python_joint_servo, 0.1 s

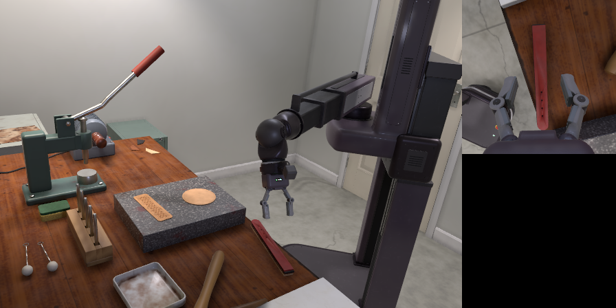R joints -69 132 132 21 -74 -54, 269 770 113, -23 38 -90, 86 51 0, 50. Torso joints 687. Camera 244 1585 589, 17 -91 -38, -98 -21 7
arm.servo_j([-1.209, 0.132, 0.132, 0.373, -1.292, -0.951])
arm.gripper.move(0.050)
torso.move(0.687)

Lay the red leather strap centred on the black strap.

finish()
